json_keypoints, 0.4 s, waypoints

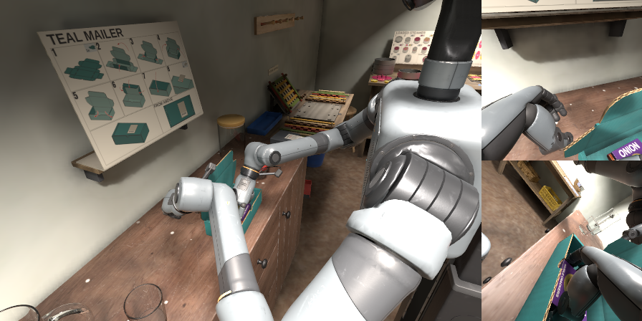R 476 -59 16, 21 2 -98, -2 100 2, 96, tips 16 -13 121, 29 104 124, 6 106 124, -18 105 121. L 570 80 122, 2 -52 -85, -100 -6 1, 31, tips 17 -23 123, 26 -71 124, 6 -71 124, -15 -71 121. Base. Camera 155 559 626, 39 -78 -49, -90 -43 -4
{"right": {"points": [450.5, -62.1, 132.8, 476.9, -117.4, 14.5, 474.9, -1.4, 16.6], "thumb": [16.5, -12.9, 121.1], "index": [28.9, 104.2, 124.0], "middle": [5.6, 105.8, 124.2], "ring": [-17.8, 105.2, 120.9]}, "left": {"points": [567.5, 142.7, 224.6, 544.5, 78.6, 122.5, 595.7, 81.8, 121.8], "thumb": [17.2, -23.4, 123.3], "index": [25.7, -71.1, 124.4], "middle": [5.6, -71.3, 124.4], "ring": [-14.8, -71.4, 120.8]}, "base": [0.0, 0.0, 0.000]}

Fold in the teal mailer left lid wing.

{"right": {"points": [451.5, -60.6, 119.6, 476.3, -114.3, 2.5, 474.4, -8.1, 1.5], "thumb": [17.4, -7.8, 122.1], "index": [29.1, 104.0, 124.4], "middle": [5.6, 105.6, 124.4], "ring": [-18.1, 105.3, 120.9]}, "left": {"points": [535.4, 141.4, 208.0, 511.0, 59.9, 118.9, 567.0, 63.2, 118.1], "thumb": [16.5, -19.2, 123.6], "index": [25.8, -71.3, 124.4], "middle": [5.6, -72.2, 124.4], "ring": [-15.1, -72.2, 120.8]}}
